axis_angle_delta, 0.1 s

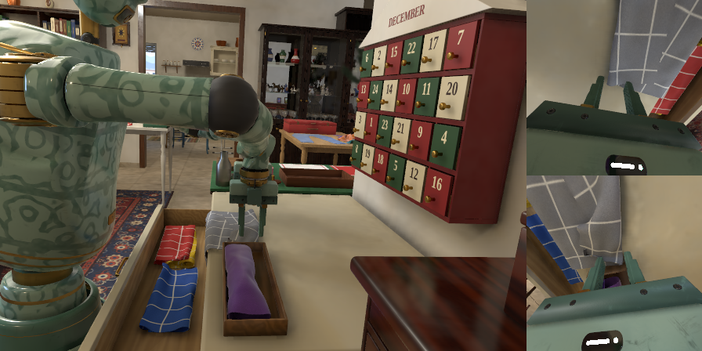R 503 -31 793, 0 -1 -100, 100 -3 0, 35. L 523 215 791, 0 -1 -100, -100 1 0, 36. Base. Camera 414 -885 1118, 12 97 -21, 99 -11 6

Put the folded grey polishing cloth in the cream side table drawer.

right position: 0.1 0.0 -1.6; rotation: 0.00 -0.10 -0.99 4.0
left position: 0.1 -0.1 -1.5; rotation: -0.02 0.09 -1.00 1.0
